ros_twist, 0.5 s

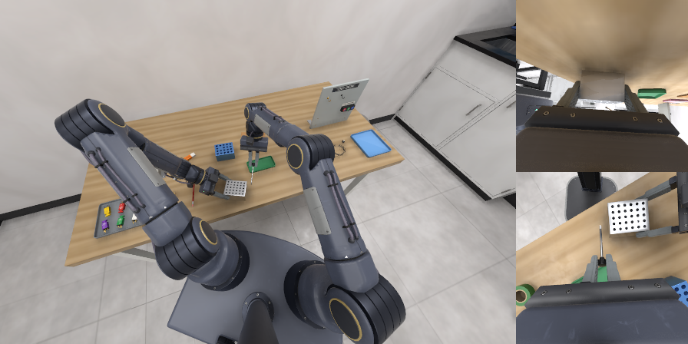R 460 163 110, -40 -6 -91, -17 99 1, 14. L 345 251 31, 14 -74 -65, 98 18 0, 75. Camera 40 22 738, 52 15 -84, 28 -96 0

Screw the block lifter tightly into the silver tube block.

right_twist: {linear: {x: -0.063, y: 0.093, z: 0.057}, angular: {x: 0.20, y: -0.41, z: 0.98}}
right_gripper: {position: 0.000}
left_twist: {linear: {x: 0.000, y: 0.000, z: 0.000}, angular: {x: 0.00, y: 0.00, z: 0.00}}
left_gripper: {position: 0.065}
